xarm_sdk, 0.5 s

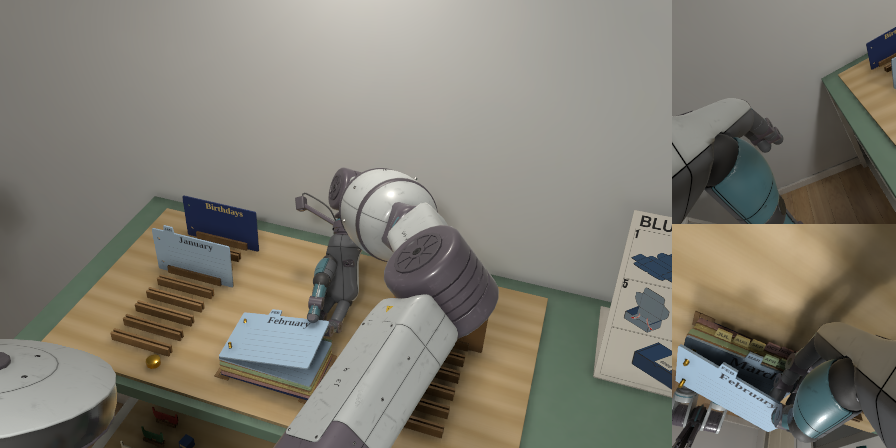R 682 -192 94, -99 14 -3, 0 -22 -98, 2, tips 21 46 153, 34 68 155, 8 69 154. L 632 493 243, 0 0 -100, -100 0 0, 119, tips 21 13 152, 30 -130 154, 6 -130 154. Base. Camera -190 -407 985, 78 16 -61, 21 -98 1
right.set_servo_cartesian([682.2, -191.7, 93.7, -91.9, 12.6, 81.4])
right.set_gripper_position(12)
right.move_thumb(21.1, 46.2, 152.9)
right.move_index(33.8, 68.0, 154.6)
right.move_middle(8.4, 68.5, 153.6)
left.set_servo_cartesian([631.7, 493.2, 242.5, 180.0, 0.0, -90.0])
left.set_gripper_position(850)
left.move_thumb(21.4, 13.5, 151.9)
left.move_index(29.9, -129.6, 153.6)
left.move_middle(5.8, -130.1, 154.5)
base.move(0.0, 0.0, 0.0)

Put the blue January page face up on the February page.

right.set_servo_cartesian([676.2, -192.0, 90.2, -110.4, 9.6, 78.5])
right.set_gripper_position(71)
right.move_thumb(20.9, 42.3, 152.9)
right.move_index(33.9, 73.4, 154.8)
right.move_middle(8.5, 72.8, 153.7)
left.set_servo_cartesian([631.6, 493.0, 242.6, 180.0, 0.0, -90.0])
